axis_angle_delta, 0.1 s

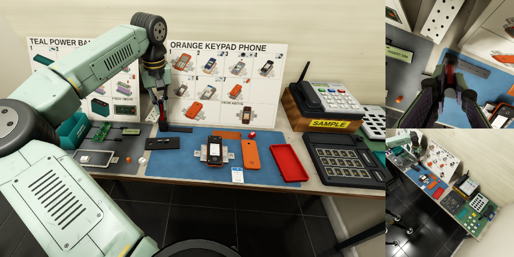R 739 148 914, 0 0 -100, 36 -93 0, 13. Base. Head 4 45. Camera 237 5 1319, 70 5 -71, 6 -100 0

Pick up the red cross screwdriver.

position: 0.0 0.0 0.0; gripper: 0.0
base: 0.0 0.0 0.0
head: -0.1 0.0
